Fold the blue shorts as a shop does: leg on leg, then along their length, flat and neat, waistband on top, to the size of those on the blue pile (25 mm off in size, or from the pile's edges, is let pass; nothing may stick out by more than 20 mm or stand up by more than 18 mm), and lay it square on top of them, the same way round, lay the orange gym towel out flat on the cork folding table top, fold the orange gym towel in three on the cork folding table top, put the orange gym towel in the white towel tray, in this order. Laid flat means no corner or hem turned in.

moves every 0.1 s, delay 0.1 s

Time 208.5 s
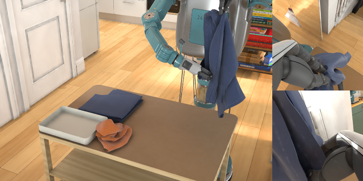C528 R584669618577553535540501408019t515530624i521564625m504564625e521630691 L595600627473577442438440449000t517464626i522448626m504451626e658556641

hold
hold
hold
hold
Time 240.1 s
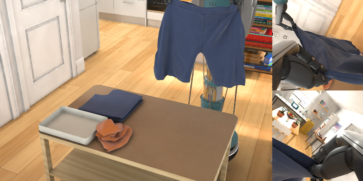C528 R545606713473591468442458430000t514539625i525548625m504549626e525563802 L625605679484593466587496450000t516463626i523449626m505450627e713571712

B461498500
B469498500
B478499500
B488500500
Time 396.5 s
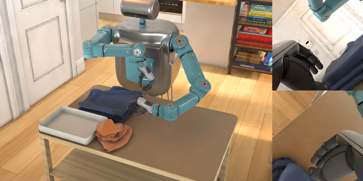C528 R509721687466593515584538461007t516537623i521558624m504559625e436673709 L496733642432567531560575472030t515476624i521431625m504431626e588716670

R455494507497497491500t500498500i500501500m499500500
R455496509497497492500t500503500i500498500m500498500
R455497510497498493500t500508498i500495499m500497499
R455497510498498493500t501514495i499491497m500495498
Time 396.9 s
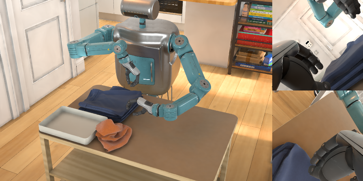C528 R489717690481598508591520463001t516540623i521556624m504557625e409680724 L496734642432567531560575472030t515476624i521431625m504431626e588716670

R455498510498497493500t499495502i500503501m500501501e461509540
R456499511498497493500e465508543
R456501511498497494500
R456503512499497495500
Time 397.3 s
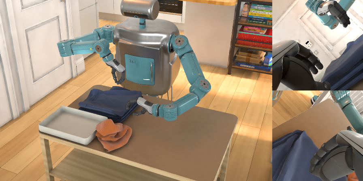C528 R472717694490599504593511466001t515540623i521556625m504556625e396683737 L496734642432567531560575472030t515476624i521431625m504431626e588716670

R457506512499496496500
R458508511499496497500
R464509510500497497500
R470509509500497498500
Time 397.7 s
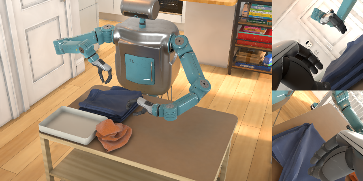C528 R452719700498600501596503471005t515537624i521557625m504557625e386687759 L496734642432567531560575472030t515476624i521431625m504431626e588716670

R478507506500497499500
R484505504500498499500
R492503502
R497501501500500500500
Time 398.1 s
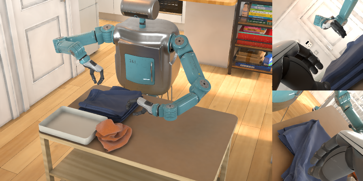C528 R444722702500600500597500474005t515537624i521557625m504557625e385688765 L496734642432567531560575472030t515476624i521431625m504431626e588716670

R500500500
hold
hold
hold
R500502500
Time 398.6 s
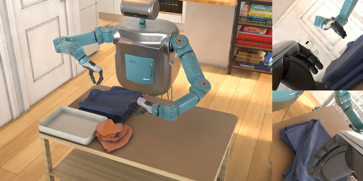C528 R444722702500600500597500474005t515537624i521557625m504557625e385688765 L496734642432567531560575472030t515476624i521431625m504431626e588716670

R499504499
R499507499
R499509498
R499512498
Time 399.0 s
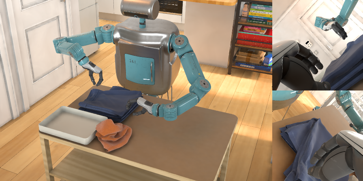C528 R443724702500600500597500474005t515537624i521557625m504557625e385689765 L496734642432567531560575472030t515476624i521431625m504431626e588716670

R499514498e500502501
R499515498
R499515499
R499515500
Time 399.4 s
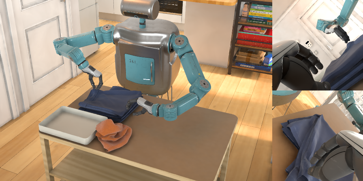C528 R443731701500600500597500474005t515537624i521557625m504557625e385691766 L496734642432567531560575472030t515476624i521431625m504431626e588716670

R499515500
R500515500
R501515500
R500513501
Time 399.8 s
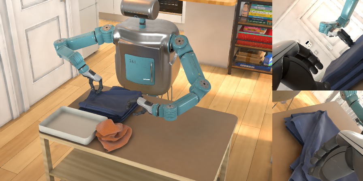C528 R443737701500600500597500474005t515537624i521557625m504557625e386694766 L496734642432567531560575472030t515476624i521431625m504431626e588716670

R500511501
R500509501
R500507501
Rt500499500i500501501m500501500
